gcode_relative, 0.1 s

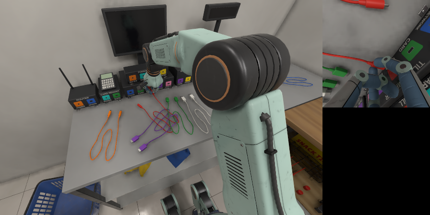R 609 36 42, 25 -1 -97, 97 -2 25, 16, tips 0 28 103, 10 -2 143, -10 -2 143. Base. Head -21 47. Camera 90 182 490, 64 -24 -73, -35 -94 0

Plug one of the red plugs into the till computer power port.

G91 G1 X3.2 Y-0.1 Z-0.2 A0.0 B0.0 C0.0 S21.6
